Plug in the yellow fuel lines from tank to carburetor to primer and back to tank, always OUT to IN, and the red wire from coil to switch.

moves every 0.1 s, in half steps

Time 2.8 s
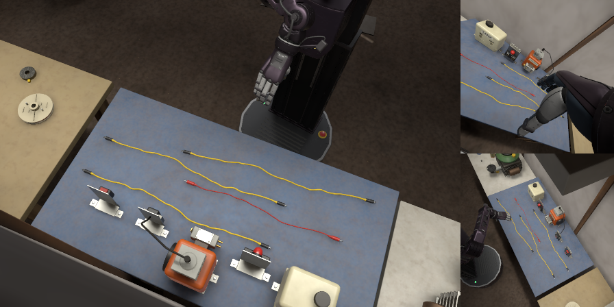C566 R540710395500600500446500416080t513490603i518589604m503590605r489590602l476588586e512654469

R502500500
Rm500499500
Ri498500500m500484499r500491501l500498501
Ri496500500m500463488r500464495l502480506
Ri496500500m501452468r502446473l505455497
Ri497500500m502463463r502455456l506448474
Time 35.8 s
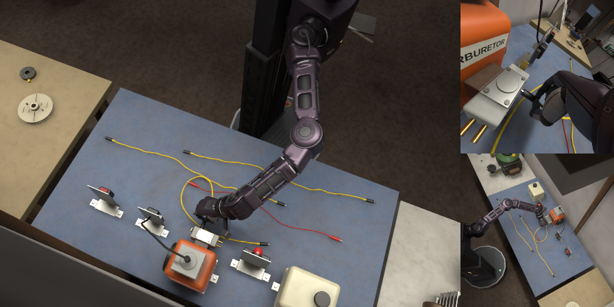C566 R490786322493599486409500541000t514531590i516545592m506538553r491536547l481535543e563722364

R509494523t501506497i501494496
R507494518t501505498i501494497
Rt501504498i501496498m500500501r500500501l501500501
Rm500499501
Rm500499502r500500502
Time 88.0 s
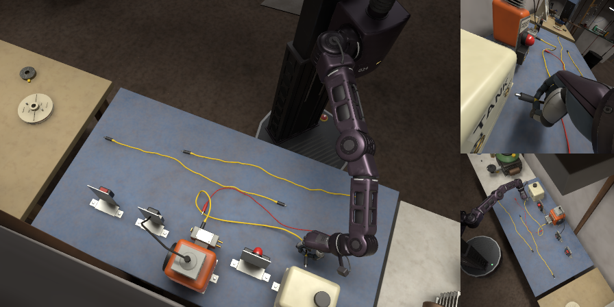C566 R568784295482595474417499556000t513530590i516545592m505537555r492535549l482535544e597727359

hold
R503500510
R503500518
R507496524
R507494524
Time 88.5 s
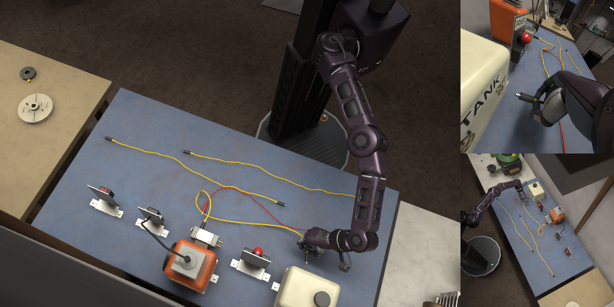C566 R569785298482595474417500556000t513530590i516545592m505537555r492535549l482535544e603721360

R507492524
R507488522
R505490514
hold
hold
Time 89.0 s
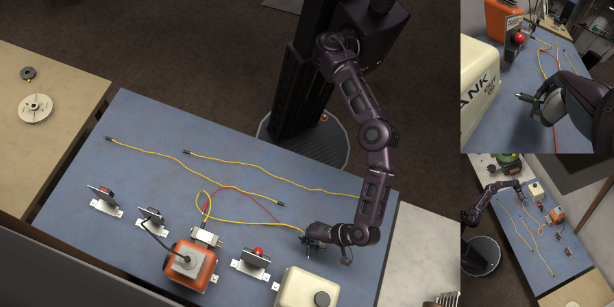C566 R570783301482595474417500556000t513530590i516545592m505537555r492535549l482535544e609716361

hold
hold
R495502486504502500500
R488506469506502498500
R483506475504502498500i500495497
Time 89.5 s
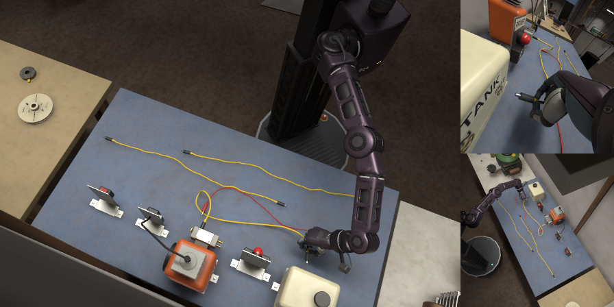C566 R568784297482596477418498557000t513530590i516545592m505537555r492535549l482535544e601723360

R490500493t502506498i501494497e462520494
Rt502504499i501495498
hold
hold
Rt502505498
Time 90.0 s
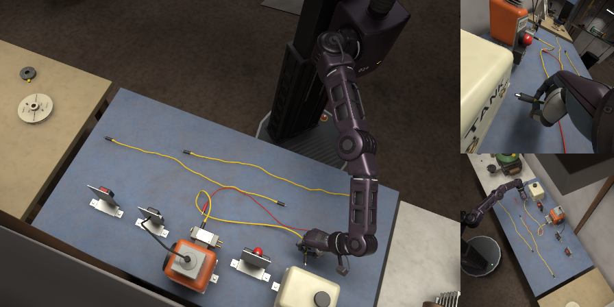C566 R567784296482596477418499557000t513530591i516545593m505537555r492535549l482535544e596725359

hold
hold
R503498510
R503498518
R507496524
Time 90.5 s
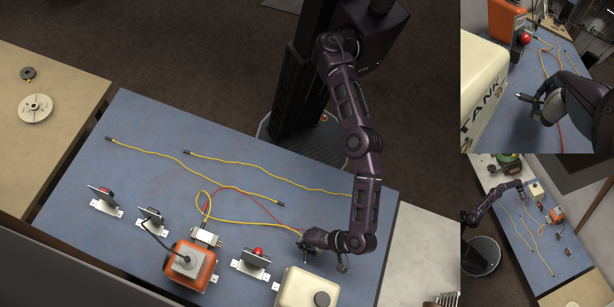C566 R567784298482596477418499557000t513530591i516545593m505537555r492535549l482535544e599721359

R507494524e535470508
R509490521e533476508
R507488522e531478508
R505490514
R502494508
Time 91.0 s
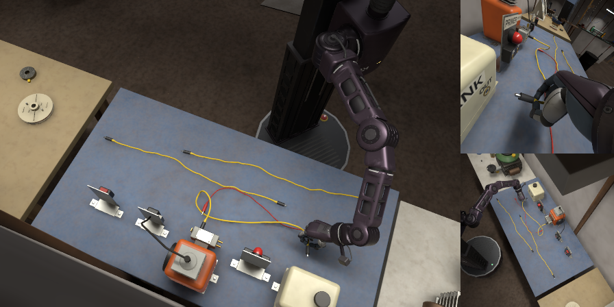C566 R569782302482596476418499557000t513530591i516545593m505537555r492535549l482535544e608715361

hold
hold
R495504486
R492512472502500500500
R490514471502500498500
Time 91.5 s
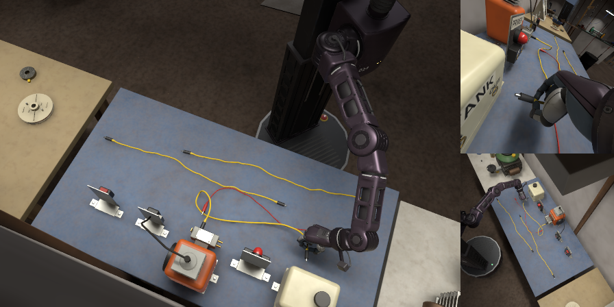C566 R568784298482596478418498557000t513530591i516545593m505537555r492535549l482535544e603720360

R491508482i500495497
hold
hold
hold
hold
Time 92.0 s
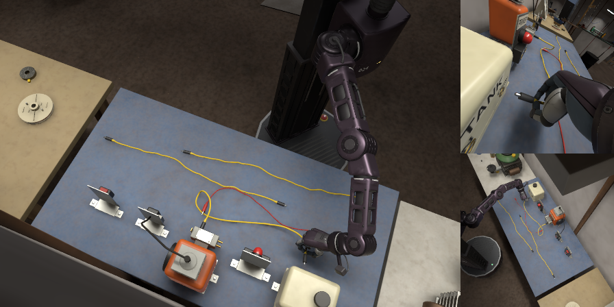C566 R567785297483596477418499557000t513530591i516544593m505537555r492535549l482535544e597725359

R503500510
R505498520e526462500
R507494524e532462504
R509494523i501495497
R507492522
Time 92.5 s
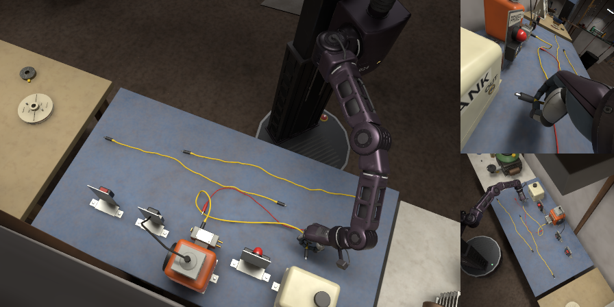C566 R569785301483596477418499557000t513530591i516544593m505537555r492535549l482535544e604718360

R507488520
R505488514
hold
R500498504
hold
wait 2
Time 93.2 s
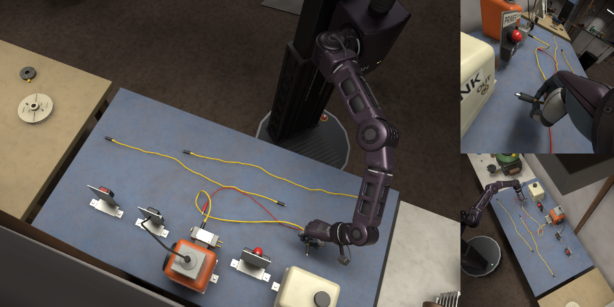C566 R569783303483596477418499557000t513530591i516544593m505537555r492535549l482535544e607714361

R496498506 B501500501
R490498509500502500500 B502500503
R485498513500504500500 B503499506
R481498515500504500500 B505498509
R475498519500504500500 B506498511
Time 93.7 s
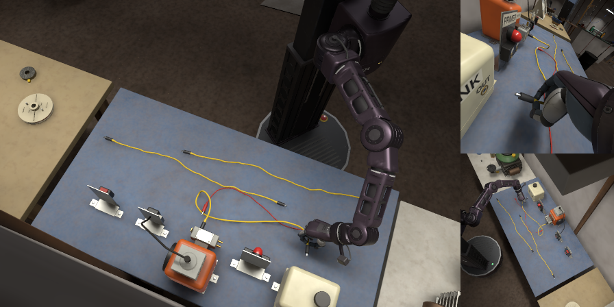C566 R569783303483596477418499557000t513530591i516544593m505537555r492535549l482535544e609712360

R469498524500506500500 B507498512
R464498528500506500500 B508498514
R460498532500506500500 B509497516
R456498535500508502500 B510497518
R450498537500508502500 B511497520
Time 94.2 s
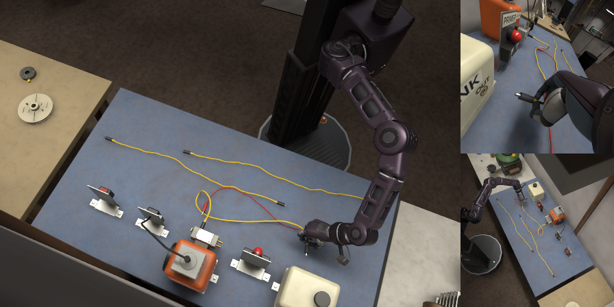C566 R569783303483596478418499557000t513530591i516544593m505537555r492535549l482535544e616708355

R448498539500508500500 B512497521
R448498541500510500500 B512497522
R444498543500510500500 B512496523
R442498543500510500500 B513496523
R440498544500510500500 B513496523
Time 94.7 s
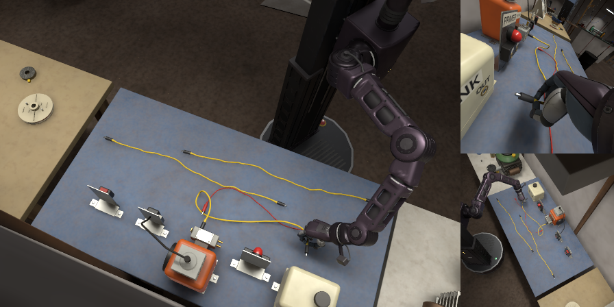C566 R569783303483596477418499557000t513530591i516544593m505537555r492535549l482535544e623703348

R442498543500510500500 B513497524
R444498543500510502500 B513497524
R444496543500510502500 B513496523
R444498541500508500500 B512496522
R446500539500508500500 B512497521
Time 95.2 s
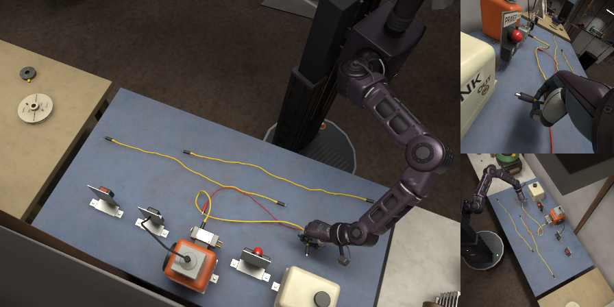C566 R569783303483596478418499557000t513530591i516544593m505537555r492535549l482535544e630699341

R450498539500508500500 B511497520
R456496537500508500500 B510497519
R458498533500508500500 B509497517
R462498528500506500500 B509497515
R465498526500506500500 B508498514
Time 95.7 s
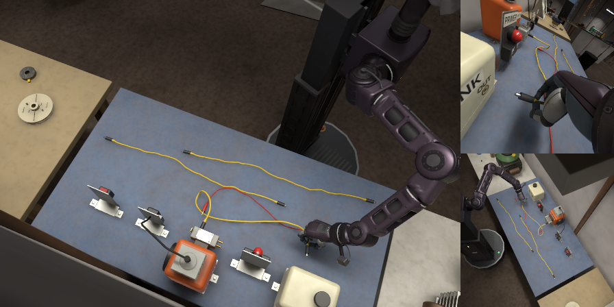C566 R569783303483596478418499557000t513530591i516544593m505537555r492535549l482535544e634697334

R471498522500506502500 B506498512
R479498519 B505499509
R483498515500502500500 B504499507
R489498511 B503499505
R494498506500502500500
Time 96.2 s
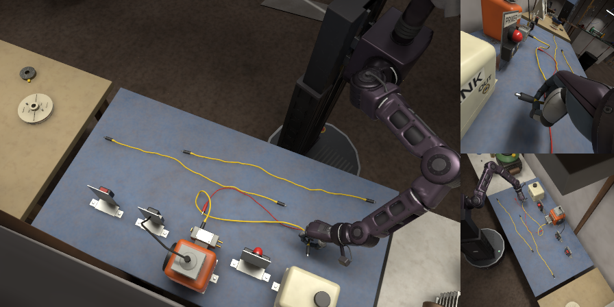C566 R570783303483596478418499557000t513530591i516544593m505537555r492535549l482535544e636696332

hold
hold
hold
hold
R497502486
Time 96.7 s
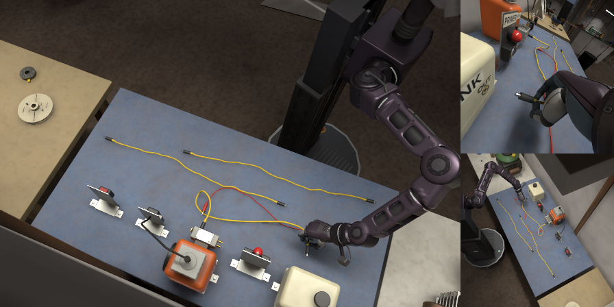C566 R569783303483596478418499557000t513530591i516544593m505537555r492535549l482535544e636696331

R494504472
R492506466498500500500
R492504466
R492502472498500502500
R493502480
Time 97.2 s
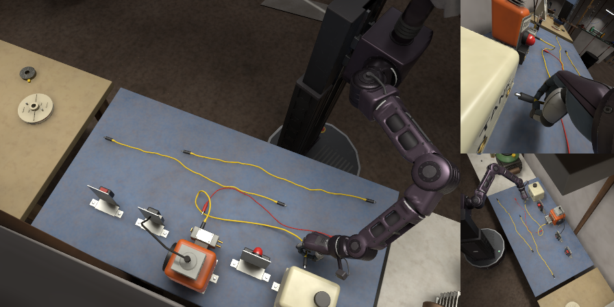C566 R567784294482596477418498557000t513530591i516544593m505537555r492535549l482535544e632701329

R495500488
R498500494
R498498496
R498498494
R498498494
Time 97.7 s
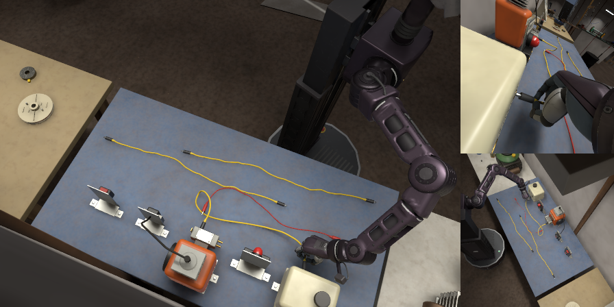C566 R566785291482596477418498558000t513530591i516545593m505537555r492535549l482535544e630702328

R500500494
R500498492
R500498494
hold
R500498500
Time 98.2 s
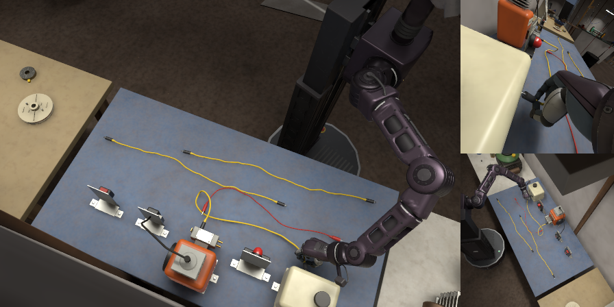C566 R566785290482596477418498557000t513530591i516545593m505537555r492535549l482535544e630703328

hold
hold
hold
hold
R500500502
